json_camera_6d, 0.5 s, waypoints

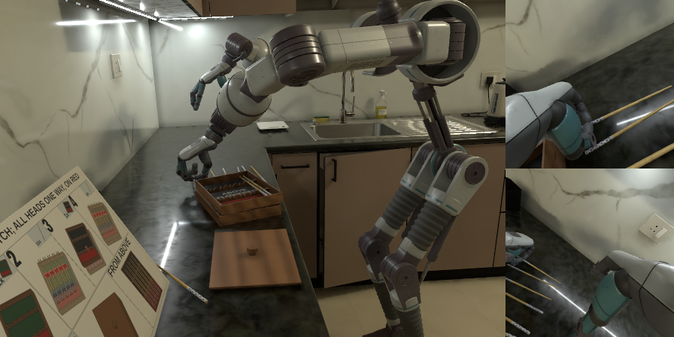R -155 -253 1686, 4 96 28, -98 9 -16, 119, tips 21 -14 152, 30 130 154, 6 130 154. L -202 47 1469, 2 95 33, 97 -9 21, 0, tips 24 -48 133, 27 -68 135, 9 -54 82. Base. Camera 1284, -4 -96 -28
{"right": {"position": [-0.155, -0.253, 1.686], "rotation": [0.177, 0.267, -0.947, -0.983, 0.086, -0.160], "gripper": 0.119, "thumb": [0.021, -0.014, 0.152], "index": [0.030, 0.130, 0.154], "middle": [0.006, 0.130, 0.154]}, "left": {"position": [-0.202, 0.047, 1.469], "rotation": [-0.224, -0.313, 0.923, 0.974, -0.090, 0.206], "gripper": 0.000, "thumb": [0.024, -0.048, 0.133], "index": [0.027, -0.068, 0.135], "middle": [0.009, -0.054, 0.082]}, "base": [0.000, 0.000, 0.000]}

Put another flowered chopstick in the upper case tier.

{"right": {"position": [-0.155, -0.252, 1.686], "rotation": [0.178, 0.267, -0.947, -0.983, 0.086, -0.160], "gripper": 0.119, "thumb": [0.021, -0.014, 0.152], "index": [0.030, 0.130, 0.154], "middle": [0.006, 0.130, 0.155]}, "left": {"position": [-0.173, 0.000, 1.420], "rotation": [-0.266, -0.425, 0.865, 0.964, -0.143, 0.226], "gripper": 0.000, "thumb": [0.025, -0.050, 0.132], "index": [0.028, -0.065, 0.134], "middle": [0.009, -0.055, 0.081]}, "base": [0.000, 0.000, 0.001]}
